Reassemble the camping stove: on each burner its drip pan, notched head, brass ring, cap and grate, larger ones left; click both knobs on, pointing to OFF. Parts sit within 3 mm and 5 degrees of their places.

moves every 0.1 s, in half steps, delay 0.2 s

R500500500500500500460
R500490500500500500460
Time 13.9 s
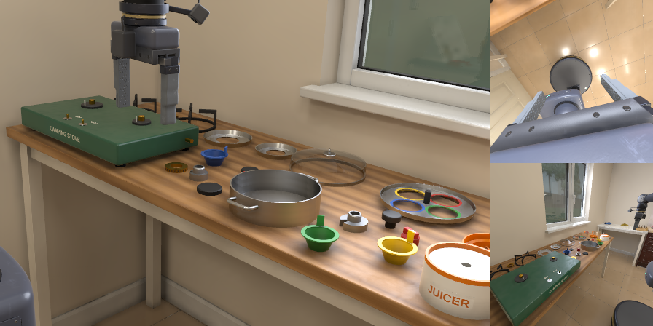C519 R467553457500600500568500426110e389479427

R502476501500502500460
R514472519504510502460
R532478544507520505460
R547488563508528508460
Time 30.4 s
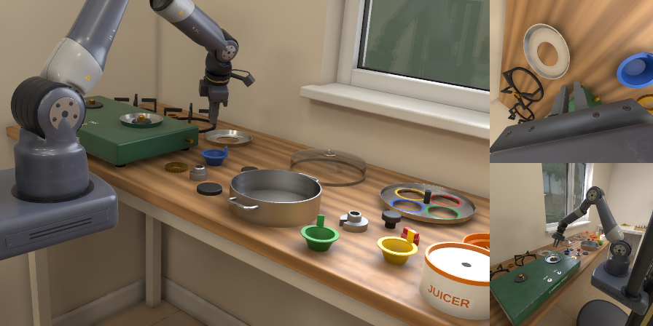C519 R490603637492593535520536409013e447499567

R540538513
R514530504
R501514498
R499504497
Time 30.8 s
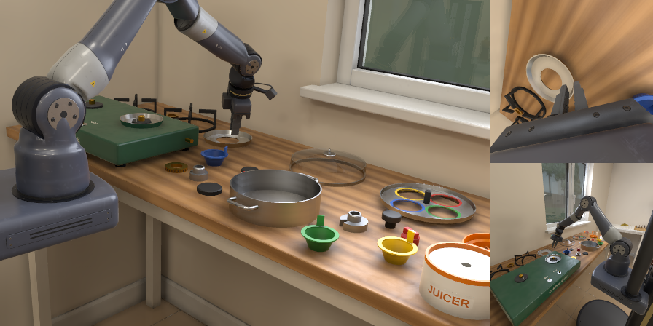C519 R501612640492593535520536409013e456507572

hold
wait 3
R497496497
hold
hold
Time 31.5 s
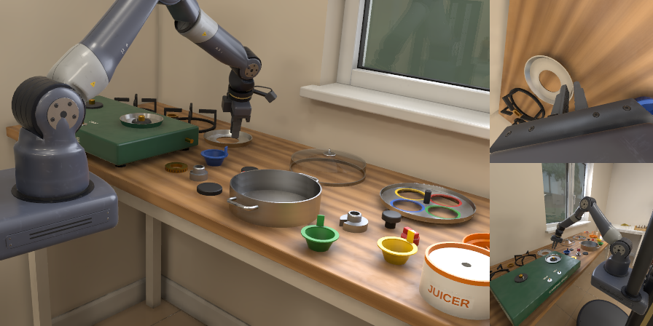C519 R501613640492593535520536409013e456507572

hold
R499506502
R498512504
R497522507
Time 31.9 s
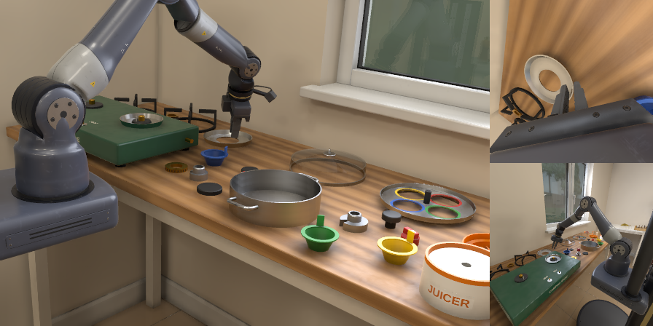C519 R500613640492593535520536409013e456507572

R496528509
R497528507
R498522506
R498518506
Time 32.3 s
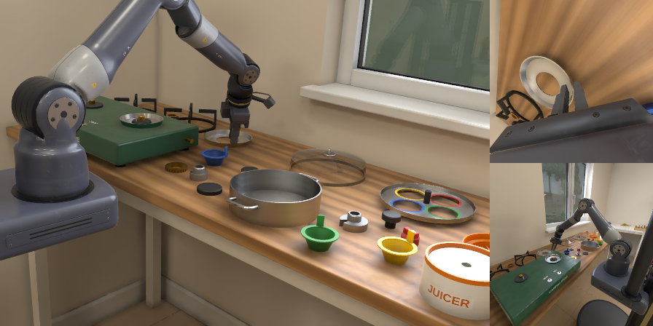C519 R500619642492593535520536409013e457511575

R498512504
R499504502
hold
hold
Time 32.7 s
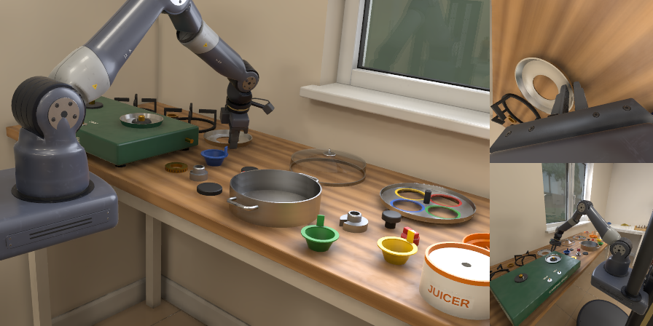C519 R500622644492593535520536409013e458513576

R499498497500500500487
hold
hold
hold
hold
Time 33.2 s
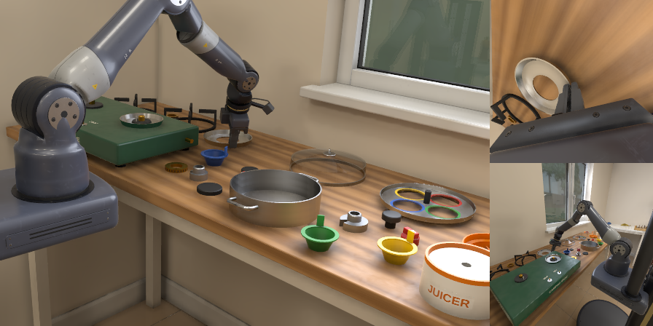C519 R500622644492593535520536409003e458513576

hold
R499482497
R496462498
R486432498
R470414500
